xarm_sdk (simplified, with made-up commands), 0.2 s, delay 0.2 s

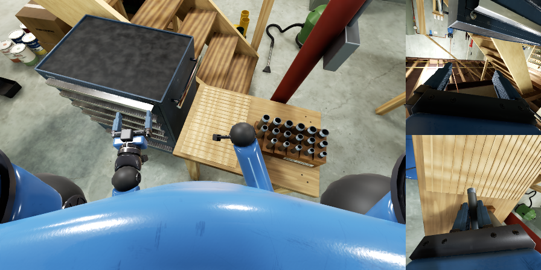R 372 -159 927, 32 -18 -93, 94 19 29, 21. L 398 244 1078, 99 9 -5, -9 100 0, 94. Base. Head 0 66. Camera 90 0 1601, 41 0 -91, 0 -100 0
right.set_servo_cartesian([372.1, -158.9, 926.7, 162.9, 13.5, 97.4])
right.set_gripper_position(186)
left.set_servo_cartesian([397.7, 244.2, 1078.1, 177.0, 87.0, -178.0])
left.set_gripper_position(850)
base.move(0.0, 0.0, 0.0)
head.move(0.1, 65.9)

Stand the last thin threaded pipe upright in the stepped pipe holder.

right.set_servo_cartesian([362.7, -233.4, 921.1, 162.7, 37.4, 103.9])
right.set_gripper_position(96)
left.set_servo_cartesian([397.4, 244.2, 1078.2, 177.0, 87.0, -178.0])
